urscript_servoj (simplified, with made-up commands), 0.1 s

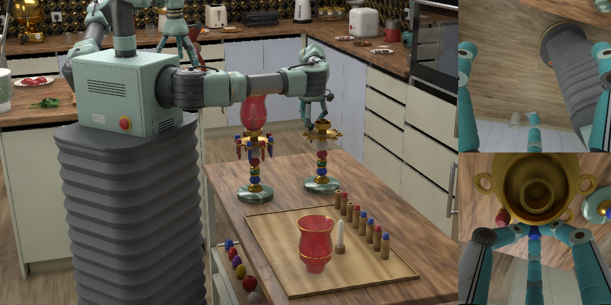R joints 87 42 -84 74 -131 113 44, 589 -320 228, 0 1 -100, -65 76 1, 13, tips 0 -15 146, 13 7 146, -13 7 146. L joints 117 33 -86 104 -108 127 -61, 432 136 448, 0 0 -100, 0 -100 0, 142, tips 0 82 147, 71 -41 147, -71 -41 147. Torso joints 494. Base. Camera -1266 -1237 883, 77 53 -34, 55 -83 -4
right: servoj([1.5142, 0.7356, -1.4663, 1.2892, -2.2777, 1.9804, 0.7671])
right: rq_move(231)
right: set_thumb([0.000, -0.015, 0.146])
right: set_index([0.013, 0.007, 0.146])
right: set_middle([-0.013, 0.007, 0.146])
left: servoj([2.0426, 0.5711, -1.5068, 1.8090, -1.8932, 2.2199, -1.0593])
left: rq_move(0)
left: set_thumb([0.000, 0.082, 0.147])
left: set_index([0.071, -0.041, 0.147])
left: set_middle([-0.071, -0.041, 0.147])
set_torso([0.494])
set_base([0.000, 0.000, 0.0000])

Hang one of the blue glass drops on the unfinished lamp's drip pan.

right: servoj([1.5005, 0.7349, -1.4624, 1.2876, -2.2795, 1.9659, 0.7730])
right: rq_move(254)
right: set_thumb([0.000, -0.006, 0.141])
right: set_index([0.001, 0.000, 0.140])
right: set_middle([-0.001, 0.001, 0.140])
